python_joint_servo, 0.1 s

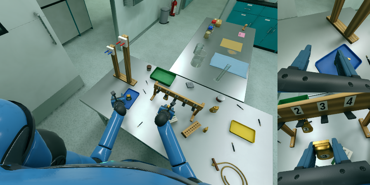R joints -29 -3 98 139 62 56, 543 -104 136, 74 -25 -62, -31 -95 1, 41. L joints -3 -6 96 -40 -44 -129, 560 289 129, 74 41 -53, 50 -87 3, 62. Torso joints 805. Base. Camera 101 16 900, 56 13 -82, 22 -98 0
right.servo_j([-0.509, -0.044, 1.703, 2.430, 1.080, 0.973])
right.gripper.move(0.041)
left.servo_j([-0.056, -0.108, 1.679, -0.704, -0.768, -2.244])
left.gripper.move(0.062)
torso.move(0.805)
base.move(0.000, 0.000, 0.000)

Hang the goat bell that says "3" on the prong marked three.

right.servo_j([-0.441, 0.007, 1.672, 2.524, 1.114, 0.911])
right.gripper.move(0.030)
